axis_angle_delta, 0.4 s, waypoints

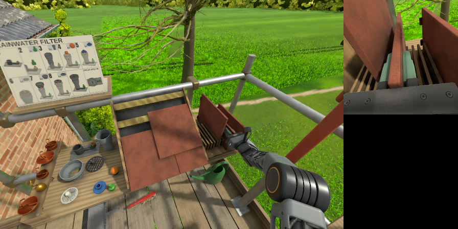R 584 446 132, 32 95 -2, 95 -32 -2, 11. Base. Head 52 42. Camera -8 232 737, 47 58 -66, 78 -62 0

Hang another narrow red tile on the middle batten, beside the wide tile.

position: 0.9 2.3 14.0; rotation: -0.95 0.31 0.00 19.6; gripper: 0.0
